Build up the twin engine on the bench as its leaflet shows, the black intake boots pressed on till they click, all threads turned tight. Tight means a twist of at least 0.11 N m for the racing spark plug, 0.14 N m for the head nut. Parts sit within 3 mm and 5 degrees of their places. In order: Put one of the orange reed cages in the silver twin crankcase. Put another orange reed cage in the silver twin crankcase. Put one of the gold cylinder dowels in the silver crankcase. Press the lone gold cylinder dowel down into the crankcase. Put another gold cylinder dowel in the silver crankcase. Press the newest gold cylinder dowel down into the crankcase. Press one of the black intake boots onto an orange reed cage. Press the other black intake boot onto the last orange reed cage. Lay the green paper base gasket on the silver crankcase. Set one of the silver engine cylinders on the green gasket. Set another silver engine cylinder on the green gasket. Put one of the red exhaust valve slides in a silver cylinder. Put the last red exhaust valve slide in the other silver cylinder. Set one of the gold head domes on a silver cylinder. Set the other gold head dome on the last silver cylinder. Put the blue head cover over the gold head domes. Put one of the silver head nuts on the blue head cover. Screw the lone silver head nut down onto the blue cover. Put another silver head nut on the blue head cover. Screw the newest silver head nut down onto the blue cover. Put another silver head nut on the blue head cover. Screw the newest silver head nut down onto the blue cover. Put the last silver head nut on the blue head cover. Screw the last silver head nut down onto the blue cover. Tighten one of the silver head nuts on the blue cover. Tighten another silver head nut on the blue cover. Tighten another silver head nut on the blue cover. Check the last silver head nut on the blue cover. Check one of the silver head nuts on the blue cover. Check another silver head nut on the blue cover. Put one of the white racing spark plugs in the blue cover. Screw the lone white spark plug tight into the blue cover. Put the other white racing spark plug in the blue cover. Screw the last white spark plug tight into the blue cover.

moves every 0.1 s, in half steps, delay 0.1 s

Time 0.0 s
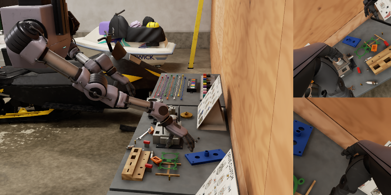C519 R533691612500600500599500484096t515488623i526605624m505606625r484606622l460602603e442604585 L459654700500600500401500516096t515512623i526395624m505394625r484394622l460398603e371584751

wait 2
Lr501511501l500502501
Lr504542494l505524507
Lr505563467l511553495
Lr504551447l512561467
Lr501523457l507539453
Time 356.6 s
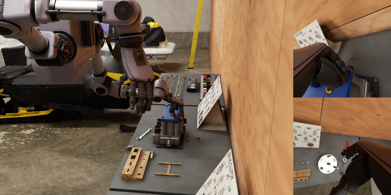C519 R487574469464589529562546436096t515488623i526605624m505606625r484606622l460602603e408516464 L537689702499600501409500459005t516464624i521443625m505446624r488459557l473461552e434634689

L498500502498604498500
L498502502500598498500r500499499l500499499
L498502504500594500500
L498502504500596502500
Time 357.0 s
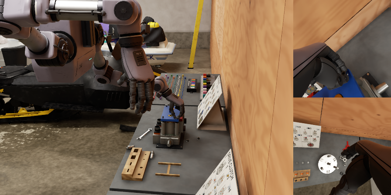C519 R487574469464589529562546436096t515488623i526605624m505606625r484606622l460602603e408516464 L537689703500600501408500539005t516464624i521443625m505446624r488458556l472460551e437621707

L498500504498602502500
L498500504498608500500
L498500504498612500500
L500500504500614500500t499492497i499507498m500504499
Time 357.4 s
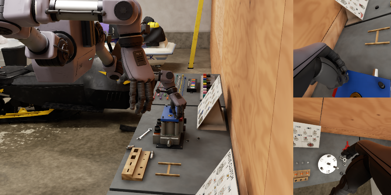C519 R487574469464589529562546436096t515488623i526605624m505606625r484606622l460602603e408516464 L537689703500600501452500588005t516464624i521442625m505445624r488458556l472460551e450618707

L500500502500608500500t499497499i500503499m500502499
L500502502500598500500t500501500i500501500m500500499
L500500500500582502500i500500499m500500499
L498500498502554504500t500501500i500500499m500499500
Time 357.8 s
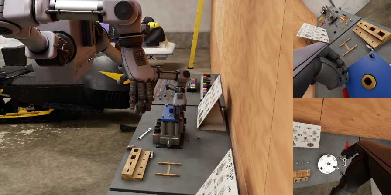C519 R487574469464589529562546436096t515488623i526605624m505606625r484606622l460602603e408516464 L537689703501600499525501597007t516465624i522441626m505444624r488458556l472460551e477615693

L496502500502514502500t500501500
L498502502502470502500t500502500i500498500m500497500
L496502502500438500500t500502500
L498502500500422500500i500498501
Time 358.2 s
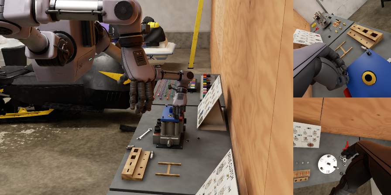C519 R487574469464589529562546436096t515488623i526605624m505606625r484606622l460602603e408516464 L537689703500600500524500597010t516466624i522439625m505442625r488458556l472460551e483612689

L498502500500406500500t500502500m500499500
L500502498498398498500
L498502498498396498500t500499500m500501500
L498502498498396498500i500498500m500501500
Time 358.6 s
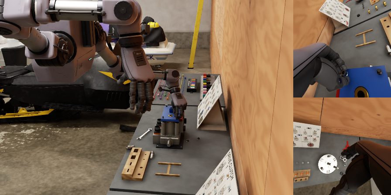C519 R486574469464589529562546436096t515488623i526605624m505606625r484606622l460602603e408516464 L537689703499600501458499591013t516468624i522439625m505440625r488458556l472460551e459618703

L500502498500398498500
L500502500500398496500
L502502500500404496500
L500502498500406496500
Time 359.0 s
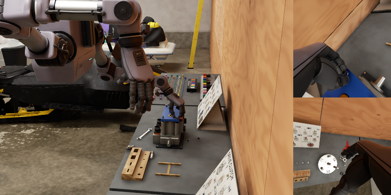C519 R486574469464589529562546436096t515488623i526605624m505606625r484606622l460602603e408516464 L537689703499600500405499531012t516467624i522438625m505441625r488458556l472460551e436622707

L500502496500400498500
L500500498500396498500t499500501i500501501m500501501r500502510l501502509
L502500498502396498500t500497501i500504500m500504501
L502500498502408500500i499506500
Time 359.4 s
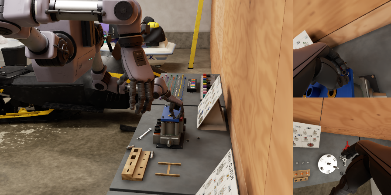C519 R486574469464589529562546436096t515488623i526605624m505606625r484606622l460602603e408516464 L537689703500600499405499468012t515467624i522438626m505442625r489459561l473462555e432630696

L502502498502438500500t500495500i500502500m500505500
L502502500502470500500t500498500i500502500
L500502500t501492498i500504499m500502499l500500499
Lt502487495i499506497m500504497r500500497l500500497
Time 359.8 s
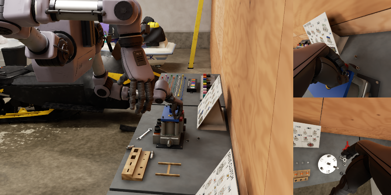C519 R486574469464589529562546436096t515488623i526605624m505606625r484606622l460602603e408516464 L537689703500600500424500435007t514466625i522441626m505446626r489460566l473462559e436636685

Lt502483494i499508497m500505497
Lt502485494m500505497r500500497
Li499509497m500505498r500500497l500500498
L502500500500512498500t503485495l500500498
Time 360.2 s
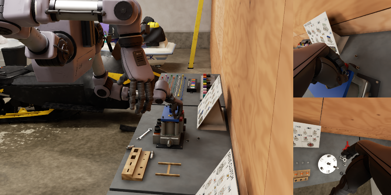C519 R486574469464589529562546436096t515488623i526605624m505606625r484606622l460602603e408516464 L537689703500600500424500435004t514463624i521441625m505447624r489460562l473462556e436636684

L502502500500550500500r500500497l500500498
L500502500500586500500r500499497l500500498
L500502500500600500500
L500502500498604500500m500503498r500499497l500499498
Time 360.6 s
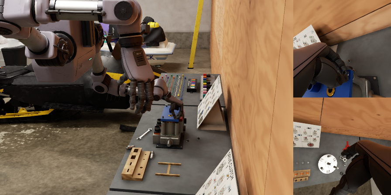C519 R487574470464589529562546436096t515488623i526605624m505606625r484606622l460602603e408516464 L537689703500600501404500471003t515463624i521441625m505448625r488459559l473462554e433632692

L500502498498600500500
L500502500498596500500
L500502498498592500500r500499499l500499498
L498502496498594500500t500487496i499512496m500502499
